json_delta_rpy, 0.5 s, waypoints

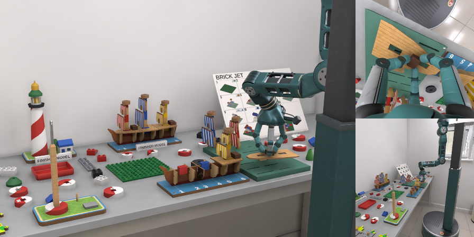R 285 61 840, 0 1 -100, -10 100 1, 26, tips 0 -20 152, 19 11 152, -20 11 152. Base. Camera -1090 768 1342, 93 -26 -25, -27 -96 1

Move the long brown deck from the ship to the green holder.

{"arm": {"position": {"x": 0.3, "y": -0.1, "z": -22.2}, "rotation": {"roll": 0.1, "pitch": -0.2, "yaw": 0.3}, "grip": 0.08, "thumb": {"thumb_x": 0.0, "thumb_y": 4.1, "thumb_z": -1.5}, "index": {"index_x": -8.9, "index_y": -3.5, "index_z": -3.7}, "middle": {"middle_x": 7.8, "middle_y": -3.9, "middle_z": -2.9}}, "base": {"forward": -0.1, "left": 0.0, "turn_left": -0.1}}
